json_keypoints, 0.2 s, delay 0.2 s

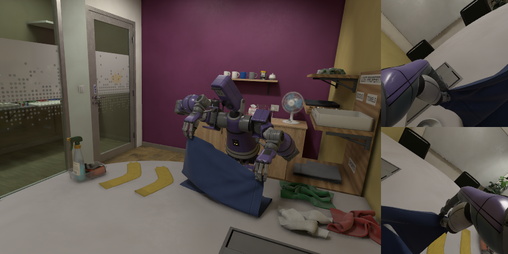R 657 -45 287, 17 -1 -98, 98 -5 17, 0, tips 15 47 122, 24 58 126, 3 57 125, -13 51 122. L 695 347 168, 21 -2 -98, -98 5 -21, 0, tips 15 -40 125, 22 -52 126, 6 -50 126, -13 -47 122. Base. Camera 1703 565 617, -84 -49 -22, -52 86 4
{"right": {"points": [636.0, -43.9, 405.1, 647.0, -44.5, 285.2, 666.6, -45.4, 288.7], "thumb": [15.1, 46.5, 121.7], "index": [23.8, 58.1, 126.0], "middle": [2.8, 56.6, 125.2], "ring": [-12.7, 51.0, 121.6]}, "left": {"points": [669.5, 348.9, 285.6, 685.0, 347.3, 166.2, 704.5, 346.4, 170.4], "thumb": [15.1, -40.4, 124.8], "index": [21.6, -52.1, 126.2], "middle": [5.8, -49.9, 126.0], "ring": [-12.7, -47.3, 122.0]}, "base": [0.0, 0.0, 0.000]}

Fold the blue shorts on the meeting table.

{"right": {"points": [635.8, -44.1, 405.4, 646.6, -44.6, 285.5, 666.6, -45.5, 289.0], "thumb": [20.3, 77.2, 102.9], "index": [19.6, 34.5, 114.7], "middle": [4.9, 45.0, 119.2]}, "left": {"points": [669.4, 349.0, 285.7, 684.9, 347.5, 166.3, 704.5, 346.6, 170.5], "thumb": [20.6, -81.0, 100.5], "index": [18.5, -26.3, 112.8], "middle": [4.8, -36.6, 118.3], "ring": [-12.7, -47.2, 122.0]}, "base": [0.1, 0.1, -0.001]}
